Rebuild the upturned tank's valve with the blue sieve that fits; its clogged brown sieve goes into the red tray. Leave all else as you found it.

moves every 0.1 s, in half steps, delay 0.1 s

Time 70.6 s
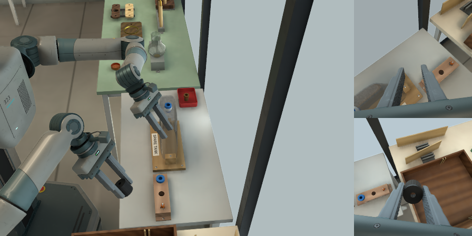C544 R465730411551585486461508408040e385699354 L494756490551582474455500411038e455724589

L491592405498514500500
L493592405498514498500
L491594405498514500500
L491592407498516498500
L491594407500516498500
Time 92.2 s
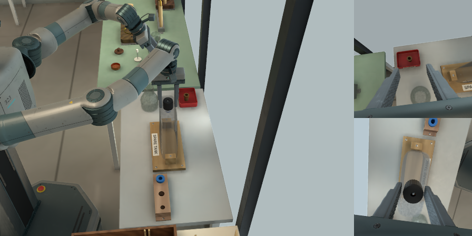C544 R495757534500600500402500481051e439700470 L488746604554584505510500400060e400718662

R496498498500356500500
R496498498500356500500
R496498498500356500500
R496498498500356500500
R498498498500356500500
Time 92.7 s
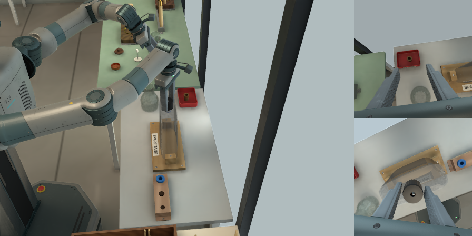C544 R494757535500600500465500406051e439700470 L488746604554584505510500400060e400718662

R498498498500356500500
R498498498500356500500
R496498498500380500500
R496498498500424500500
R496498498500464500500
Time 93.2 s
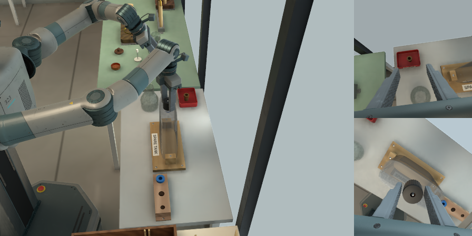C544 R495757535500600500556500417051e439700470 L488746604554584505510500400060e400718662

hold
R496498498500496500477
R496498498500500500500
hold
hold
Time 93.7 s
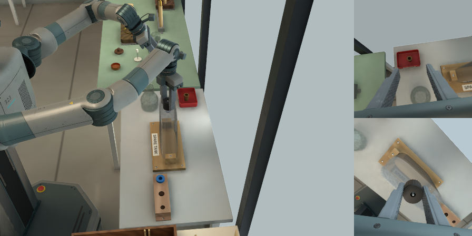C544 R494757535500600500564500423040e439700470 L488746604554584505510500400060e400718662

R496498498500524500500
R496498498500568500500
R496498498500610500500
R496498498500634500500e499508510
R496498498500642500500
R496498498500644500500
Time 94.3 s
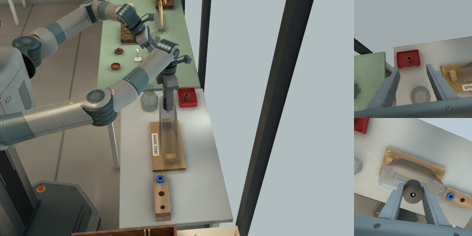C544 R494757535500600500520500402040e439700470 L488746604554584505510500400060e400718662

R496498498500644500500
R496498498500644500500
R496498498500644500500
R496498498500644500500
R496498498500644500500
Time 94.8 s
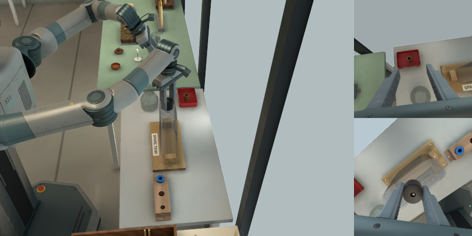C544 R494757535500600500427500432040e440701470 L488746604554584505510500400060e400718662

R496498498500644500500
R498498498500644500500
R498498498500646500500
R498498498500646500500
R498498498500646500500
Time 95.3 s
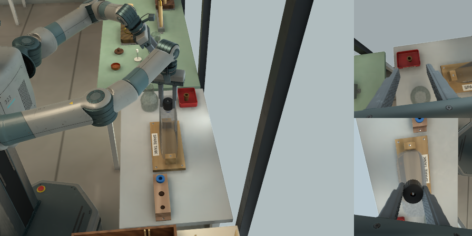C544 R494757535500600500404500527040e440700470 L488746604554584505510500400060e400718662

R498498498500644500500
R498498498500644500500
R498498498500644500500
R498498498500646500500e497510508
R498498498500646500500
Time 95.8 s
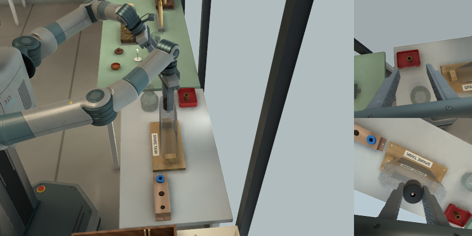C544 R494757535500600500473500596040e439700470 L488746604554584505510500400060e400718662

R498498498500646500500
R498498498500644500500
R498498498500644500500
R498498498500644500500
R498498498500644500500
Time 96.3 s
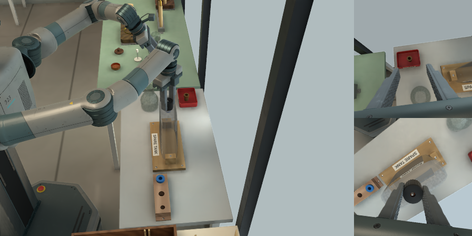C544 R494757535500600500569500573040e439700470 L488746604554584505510500400060e400718662

R498498498500646500500
R498498498500646500500
R498498498500620500500
R498498498500576500500
hold
